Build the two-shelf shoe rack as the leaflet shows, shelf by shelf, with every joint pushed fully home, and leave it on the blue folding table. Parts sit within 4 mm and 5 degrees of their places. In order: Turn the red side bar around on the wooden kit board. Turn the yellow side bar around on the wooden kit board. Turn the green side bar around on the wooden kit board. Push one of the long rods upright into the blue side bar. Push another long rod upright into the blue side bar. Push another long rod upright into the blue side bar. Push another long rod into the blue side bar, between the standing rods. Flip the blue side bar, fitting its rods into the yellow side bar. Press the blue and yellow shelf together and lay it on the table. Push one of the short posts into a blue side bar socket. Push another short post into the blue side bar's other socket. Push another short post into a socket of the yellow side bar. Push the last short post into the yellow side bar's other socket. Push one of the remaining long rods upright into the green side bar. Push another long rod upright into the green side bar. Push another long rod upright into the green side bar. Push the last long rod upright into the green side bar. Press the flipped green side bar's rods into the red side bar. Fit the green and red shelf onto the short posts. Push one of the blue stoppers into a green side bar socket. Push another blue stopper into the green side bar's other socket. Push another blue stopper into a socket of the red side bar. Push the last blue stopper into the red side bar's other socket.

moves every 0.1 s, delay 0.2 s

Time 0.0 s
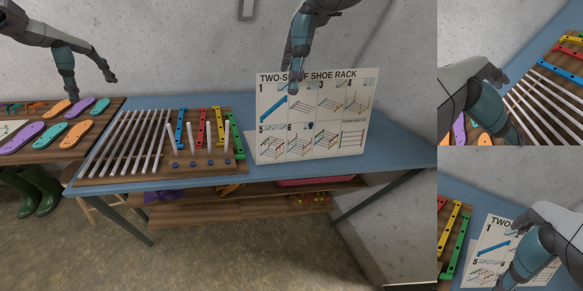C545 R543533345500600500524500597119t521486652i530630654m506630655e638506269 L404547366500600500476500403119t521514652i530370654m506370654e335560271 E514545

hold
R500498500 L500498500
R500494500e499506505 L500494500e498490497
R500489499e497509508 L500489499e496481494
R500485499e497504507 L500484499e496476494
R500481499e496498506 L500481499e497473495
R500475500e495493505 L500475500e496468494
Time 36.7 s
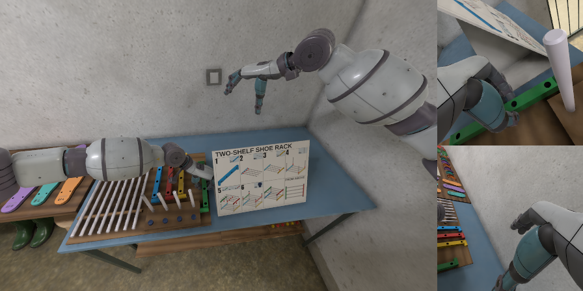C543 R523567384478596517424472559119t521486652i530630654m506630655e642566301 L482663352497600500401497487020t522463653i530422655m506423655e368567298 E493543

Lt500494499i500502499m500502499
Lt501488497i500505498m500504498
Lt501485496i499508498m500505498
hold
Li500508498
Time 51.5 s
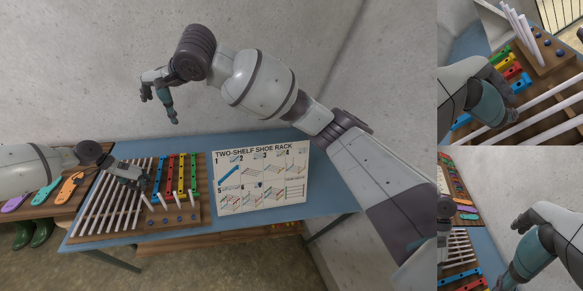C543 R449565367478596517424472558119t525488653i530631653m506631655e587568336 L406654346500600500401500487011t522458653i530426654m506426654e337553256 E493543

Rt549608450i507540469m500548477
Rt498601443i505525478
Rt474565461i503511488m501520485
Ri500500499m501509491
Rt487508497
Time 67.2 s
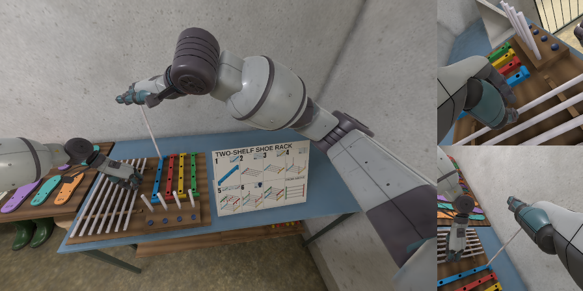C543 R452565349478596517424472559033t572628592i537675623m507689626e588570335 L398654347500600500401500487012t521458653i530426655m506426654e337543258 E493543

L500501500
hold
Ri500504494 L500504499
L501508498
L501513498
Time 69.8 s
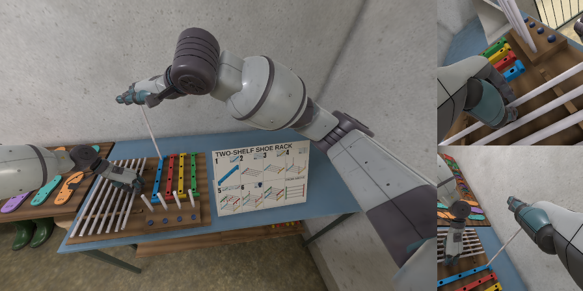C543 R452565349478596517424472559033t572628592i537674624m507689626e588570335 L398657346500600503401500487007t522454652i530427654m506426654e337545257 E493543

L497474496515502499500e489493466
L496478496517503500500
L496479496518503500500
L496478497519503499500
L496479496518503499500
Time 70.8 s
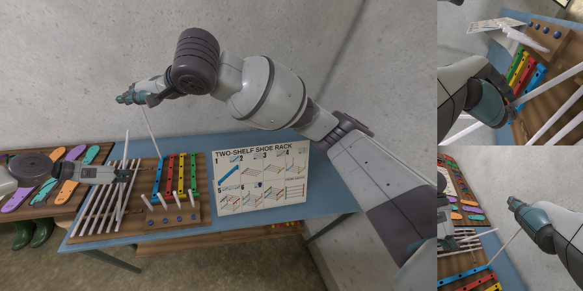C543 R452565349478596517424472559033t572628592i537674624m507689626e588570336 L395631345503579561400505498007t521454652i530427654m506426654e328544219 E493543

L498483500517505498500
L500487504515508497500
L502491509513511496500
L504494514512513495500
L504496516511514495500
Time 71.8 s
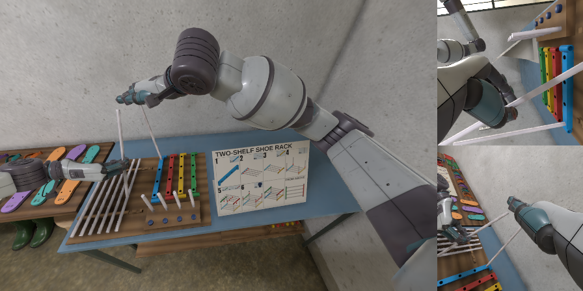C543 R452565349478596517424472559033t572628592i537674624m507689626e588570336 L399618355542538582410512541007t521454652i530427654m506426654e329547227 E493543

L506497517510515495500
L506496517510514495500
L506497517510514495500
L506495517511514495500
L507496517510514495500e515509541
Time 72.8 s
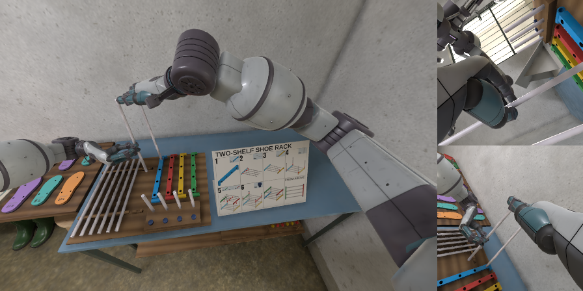C543 R452566349478596517424472559033t572628592i537674624m507689626e588570336 L408613372583502556444502583007t521454652i530427654m506426654e342559266 E493543

L518507512
L511509507
L505511502
L501510500
L499506500
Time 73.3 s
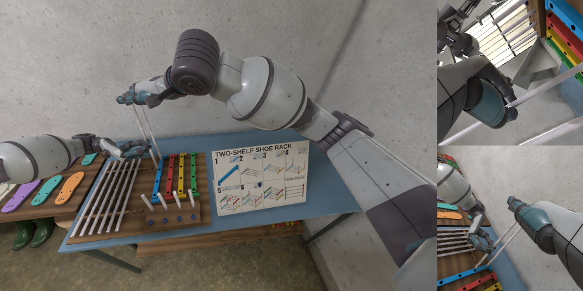C543 R452565349478596517424472559033t572628592i537674624m507689626e588570336 L416617378584500554446501584007t521454652i530427654m506426654e347563274 E493543

Lt502487495i499509497m500505498
hold
hold
hold
hold
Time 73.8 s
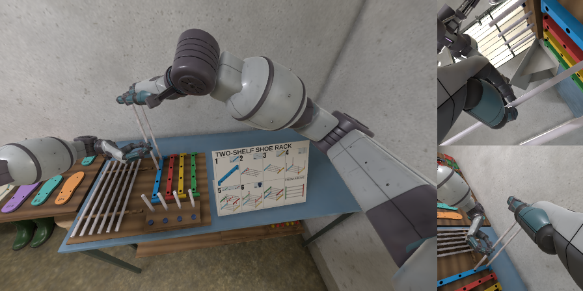C543 R452565349478596517424472559033t572628592i537674624m507689626e588570336 L416619378584500554446501584007t522454652i530427654m505426654e347563274 E493543

L501500499
L501500497
hold
hold
hold
L501500500501500500500
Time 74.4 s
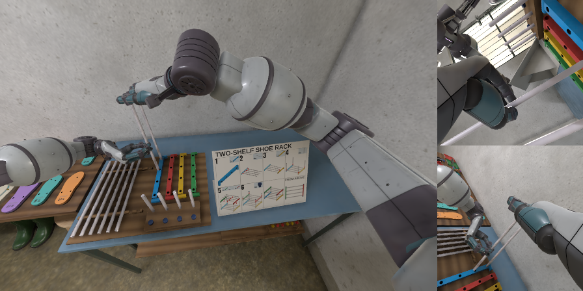C543 R452565349478596517424472559033t572628592i537674624m507689626e588570336 L416619377584500554446501584007t522454652i530427654m505426654e347563274 E493543

L501501501502500500500e500497502
L501502501502500500500
L501502501
L500501501501500500500
hold
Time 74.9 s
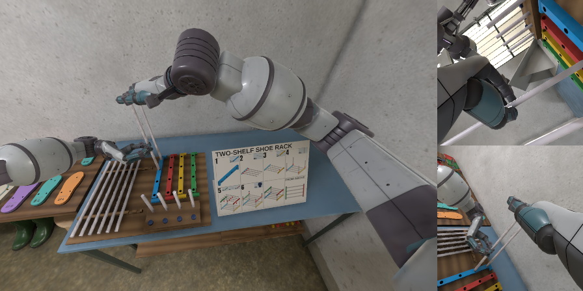C543 R452565349478596517424472559033t572628592i537674624m507689626e588570336 L417619377584499554446499584007t522454652i530427654m505426654e347562274 E493543

L500501500
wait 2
R492502506
R483505513501500502500 L500501500
R471509522503500503500 L499502501
R464512528504500504500 L499503501
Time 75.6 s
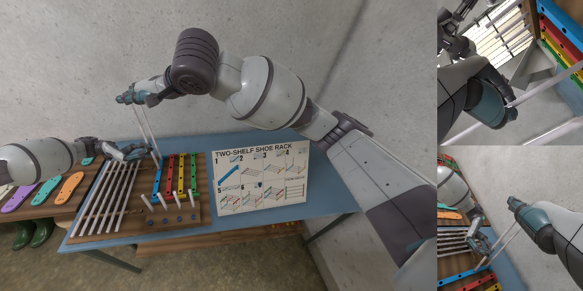C543 R449565351477596517424471559033t572628592i537674624m507689626e585571336 L416619377584499554446498584007t522454652i530427654m505426654e347563274 E493543

R460512531504500505500 L500502501
R460512531504500506500e473511501 L500502500
R460512530504500506500 L500501500
R460512530504500505500 L500501500
R461514530504500505500 L500503500
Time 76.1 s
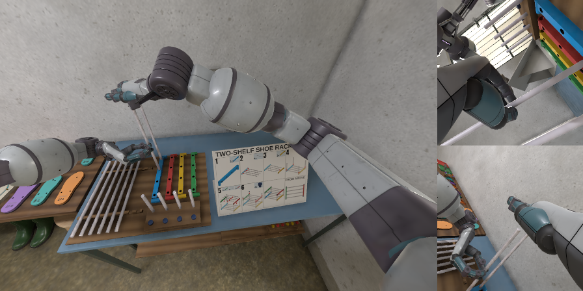C543 R430572366470593523427463557033t572628592i537674624m507689626e570577338 L417620378584499554446498584007t522454652i530427654m505426654e348563275 E493544

R463514529505500505500 L500502500
R473517521504500504500 L500502500
R485520511502500503500
R495518505e500512496 L501501499
R500513502e503507497
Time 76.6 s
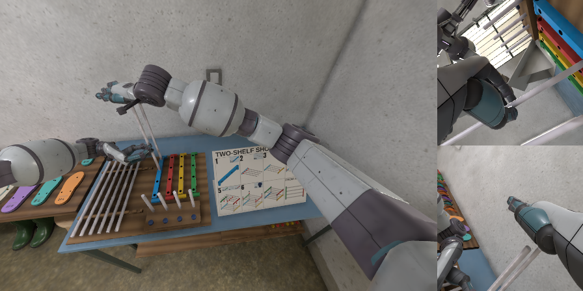C543 R412580380464589528429455554033t572628592i537674624m507689626e558583337 L417622378584499554446498584007t522454652i530427654m505427654e349564275 E493543

R501507500501500501500
hold
hold
hold
R500503500 L500501500
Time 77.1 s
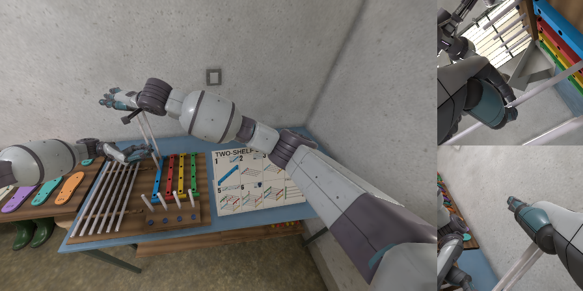C543 R411585381463588529430453554033t572628592i537674624m507689626e558586336 L416622378584499554446498584007t522454652i530427654m505427654e348564275 E493543

R500506500 L500503500
R500511500 L500505500
R500513500 L500505501
R500515500 L500504501
R500515500 L500503500t501491497i500507498m501504498
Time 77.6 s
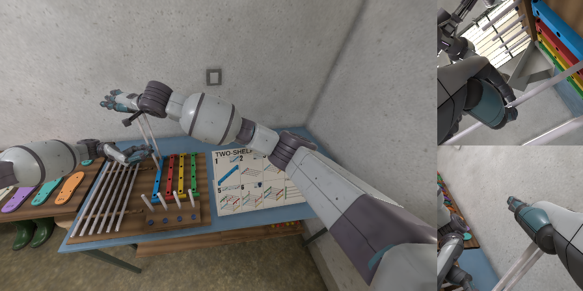C543 R411588381463588529430453554033t572628592i537674624m507689626e558588335 L416623378584499554446498584007t522454652i530427654m505427654e349565276 E493543

R500514500 Lt500497499i500502499m500501499
R500513500 Lt500501500i500499500m500499500
R500515500
R500517501 Li500499500m500499500
R499519503 Lt500501500i500499500m500499500
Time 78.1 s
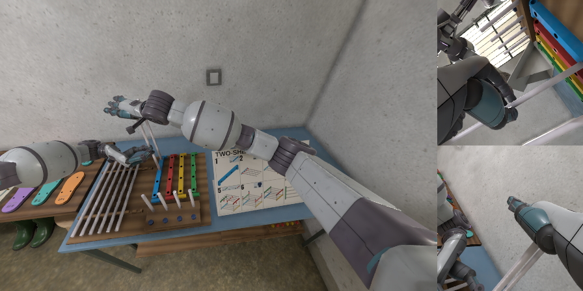C543 R411593381463588529430453554033t572628592i537674624m507689626e558591334 L416624378584499554446498584010t522456652i530426654m506426654e349566276 E493543

R499521503e503509497 Lt500502500i500497500m500497500
R499521503 Lt500503500m500497500
hold
R498521503
Lt500502500i500499500m500499500
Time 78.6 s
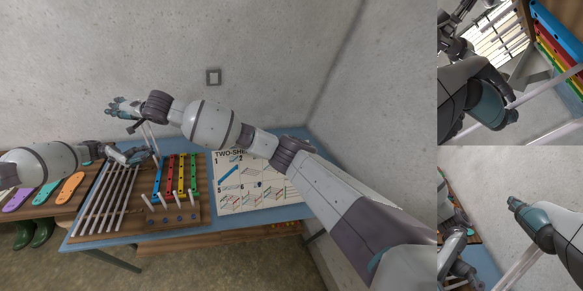C543 R411594381464589528429455554033t572628592i537674624m507689626e558589335 L416625378584499554446498584016t522459652i530423654m506423654e349566277 E493543

hold
R498521504 Lt500503501
Li500499501m500499501
hold
L498501504t500501500i500499500
L498501506
hold
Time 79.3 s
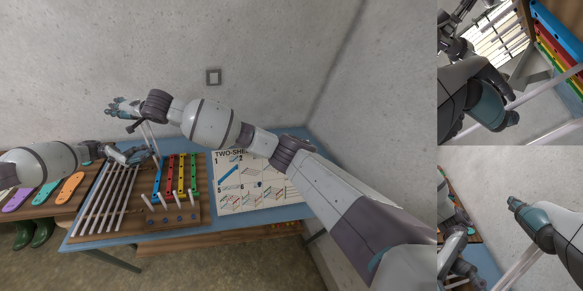C543 R411593381465589528429455554033t572628592i537674624m507689626e558589335 L416624378584499554446498584022t522463653i530421655m505421655e349566277 E493543

hold
hold
R498514503 L492501498
R498506503 L484501493
R498489503 L477502487497499501500
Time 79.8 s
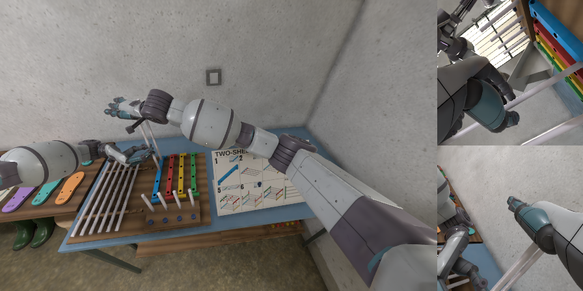C543 R411593381465589528429455554033t572628592i537674624m507689626e558589335 L415624378584499554446498584022t522463653i530421655m505421655e348566276 E493543

R499470501 L476502484495497502500t500499500i500501500m500502500
R503457496501500502500e501479507 L481502483491494504500t500496500i500505500m500505500
R508458489500499500500e505476508 L489504484487493506500
R517471481499498499500e513483505 L494505486485492507500t500499500i500501500m500501500
R524484473499497498500e521491501 L496507489484491507500t500496499i500502499m500502499
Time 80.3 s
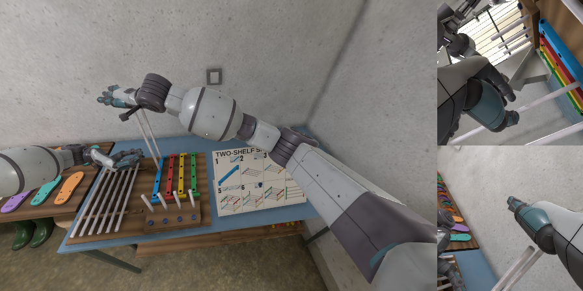C543 R413578379464589528429454554033t572628592i537674624m507689626e559581337 L405626370579511560439505579016t522461653i530424655m505425655e342561265 E493544

R530491467498497497500e527495499 L496507490484491507500t499500500i500501500m500501500
R532493463497496497500e529495498 L495506490484491507500t500499500i500501500m500501500
R533496461497496496500e530495498 L495506489484491507500t500494499i500504499m500503499
R534495461497496496500e529494497 L495505489484491508500t501487496i500509497m501505498
R534495461497496496500e528493497 L495506490484492508500t500501501i500500501m500499500
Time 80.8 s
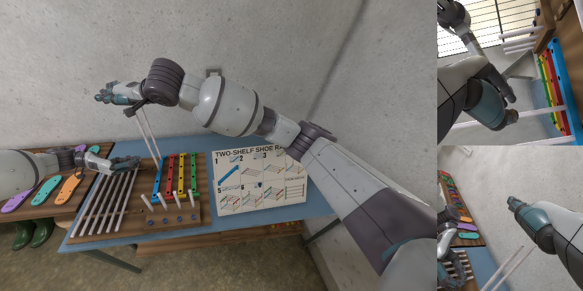C543 R428571361466591524424458550033t572628592i537674624m507689626e573578337 L402630364565539565425518564012t521458653i530426654m505426654e336553254 E493543

R533495462497496496500e527492496 L495506491484492507500t500505502m500498501
R533496462497496495500 L496506491484491507500i500495502
R533495461497496495500 L496505491484491507500i500498500
R533495461497496496500 L495507490484491507500
R533495462497496496500 L496506491484491507500e499486498
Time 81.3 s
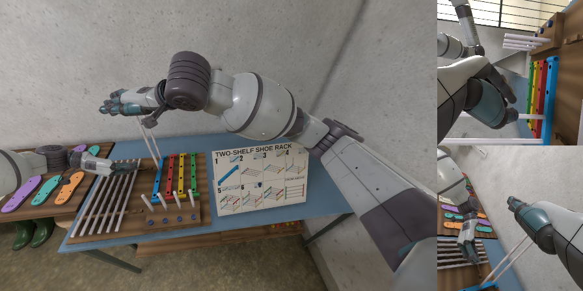C543 R446568339470594518418465546033t572628592i537674624m507689626e587575334 L399634359547566559413523544012t522458654i530426655m506426655e333547247 E493544

R532495463497496496500 L496506492484491507500e499487498
R529496467497497496500 L496506492484491507500e499493498
R521498476497498497500 L495508491484491508500e499495498
R512498485498498498500 L495505493485491508500e500495500
R506499493 L495506493484491507500e501496503
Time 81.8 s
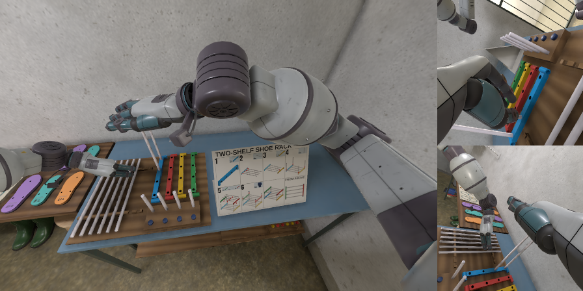C543 R461565321474596513414471543033t572628592i537674624m507689626e598571332 L395638354528586543404520521012t522459654i530426655m506426655e332541246 E493544

R502500498 L495507493484491507500e501498503
L495507493484491507500e502499507
R500501501500500499500 L496507493484491507500e503496510
L496508493484491507500e503498510
R500500500 L496510493485492507500e503500510
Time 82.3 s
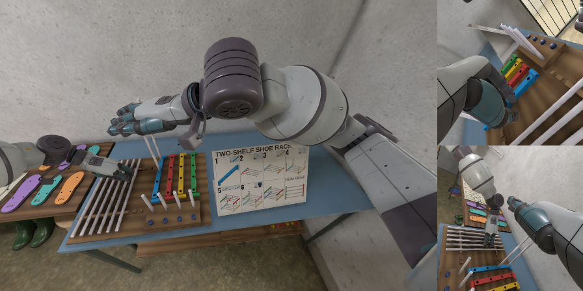C543 R463565319475596512413472542033t572628592i537674624m507689626e599570331 L392642349510598519401510500012t522459654i530426655m506426655e333540248 E493543

L496519494488493506500
L497523497492495504500
L499524498495497502500
L500520498
L500511499
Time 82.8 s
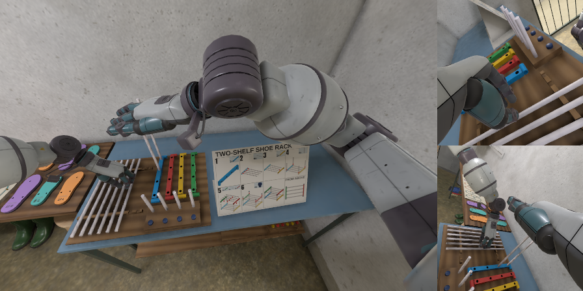C543 R463565319475596512413473542033t572628592i537674624m507689626e599569331 L390651345500600500401500487012t522459654i530426655m506426655e336541254 E493543

hold
hold
hold
hold
hold
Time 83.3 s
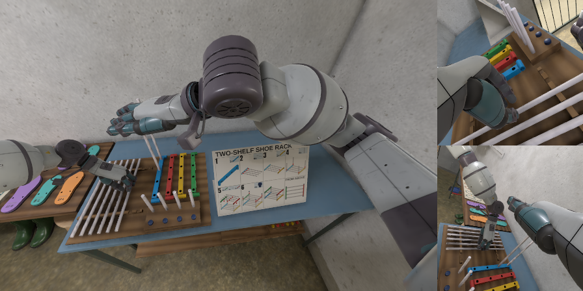C543 R463565319475596512413473542033t572628592i537674624m507689626e599569331 L390654345500600500401500487012t522459654i530426655m506426655e336542255 E493543

L500501499
L501500498
L501500498
hold
hold
L500501500
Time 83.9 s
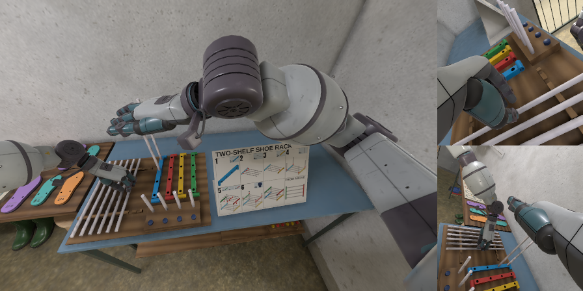C543 R463565319475596512413473542033t572628592i537674624m507689626e599569332 L390654345500600500401500487012t522459654i530426655m506426655e336542255 E493543

L500504500
L500508500
L500513500501500500500
L500516499
L500515499
L500512500
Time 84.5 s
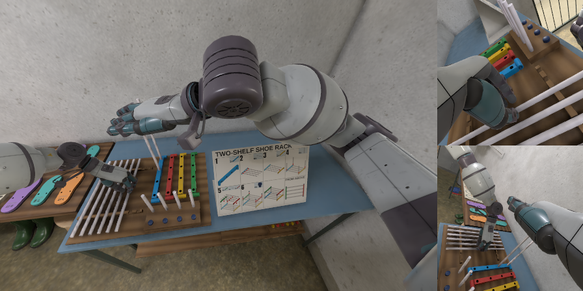C543 R463565319475596512413473542033t572628592i537674624m507689626e599570331 L390658345500600501401500487012t522459654i530426655m506426655e336544256 E493543

L500508501
L500506500
Lt499501500
hold
Li500502500
